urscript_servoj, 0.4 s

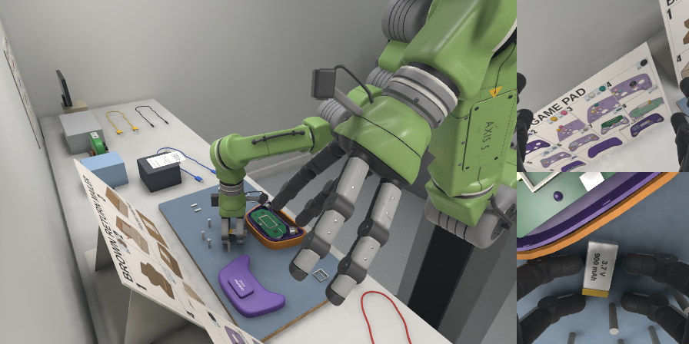R joints -12 9 47 34 35 -110 -32, 563 -93 11, 0 0 -100, 19 98 0, 29, tips 18 -23 131, 18 23 131, -18 22 131, -18 -23 131. L joints 23 6 59 92 119 160 168, 553 361 401, 64 12 -76, -16 -94 -29, 126, tips 18 74 147, 18 -74 147, -18 -74 147, -18 74 147. Torso joints 762. Base. Camera 654 596 622, -19 -84 -51, -98 22 0
servoj([-0.2131, 0.1640, 0.8125, 0.6003, 0.6181, -1.9156, -0.5502]) # right
rq_move(196) # right
set_thumb([0.018, -0.023, 0.131]) # right
set_index([0.018, 0.023, 0.131]) # right
set_middle([-0.018, 0.022, 0.131]) # right
set_ring([-0.018, -0.023, 0.131]) # right
servoj([0.4026, 0.1113, 1.0347, 1.6017, 2.0697, 2.7892, 2.9348]) # left
rq_move(0) # left
set_thumb([0.018, 0.074, 0.147]) # left
set_index([0.018, -0.074, 0.147]) # left
set_middle([-0.018, -0.074, 0.147]) # left
set_ring([-0.018, 0.074, 0.147]) # left
set_torso([0.762])
set_base([0.000, 0.000, 0.0000])

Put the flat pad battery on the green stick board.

servoj([-0.2131, 0.1682, 0.8054, 0.5973, 0.6154, -1.9087, -0.5527]) # right
rq_move(216) # right
set_thumb([0.018, -0.018, 0.131]) # right
set_index([0.018, 0.018, 0.131]) # right
set_middle([-0.018, 0.017, 0.131]) # right
set_ring([-0.018, -0.018, 0.131]) # right
servoj([0.4017, 0.1139, 1.0332, 1.5999, 2.0697, 2.7883, 2.9356]) # left
set_base([0.000, 0.000, 0.0001])
